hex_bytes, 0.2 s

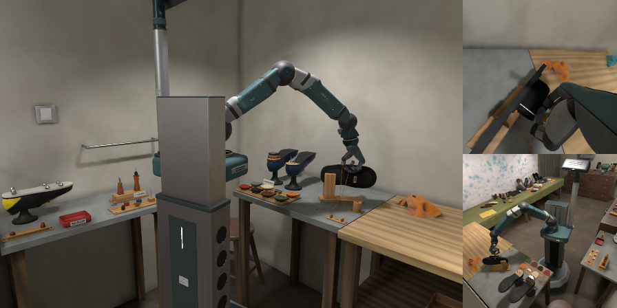R 525 340 1294, -38 91 19, 89 41 -18, 0, tips 18 39 106, 19 51 108, 6 45 63. Base. Camera 495, 0 19 98, 100 0 0

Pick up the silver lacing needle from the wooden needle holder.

800800800800800800FFF7F77F280D8008008008007FF80D800800800
